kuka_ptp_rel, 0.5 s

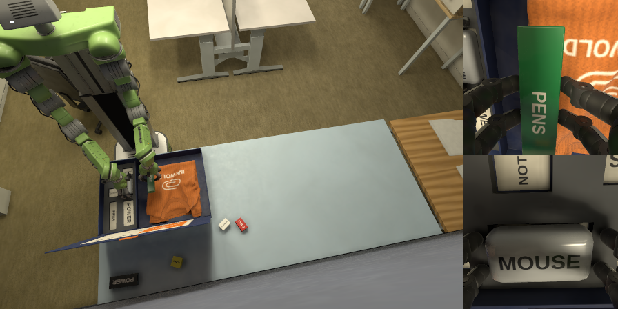R joints -34 8 30 55 142 115 -4, 467 62 31, 0 0 -100, -100 -1 0, 110, tips 18 -62 147, 18 64 147, -18 62 147, -18 -62 147. L joints 10 -16 53 75 67 -143 -41, 472 225 136, 6 -16 -98, 1 99 -16, 31, tips 18 23 146, 18 -24 146, -18 -24 146, -18 23 146. Torso joints 749. Base. Camera 1014 551 1459, -41 10 -91, 18 98 2

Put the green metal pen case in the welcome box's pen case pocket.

R: PTP_REL {A1 0.02, A2 -1.79, A3 4.29, A4 1.61, A5 -3.41, A6 6.15, A7 -3.45}
R: GRIP(109.0)
L: GRIP(16.6)
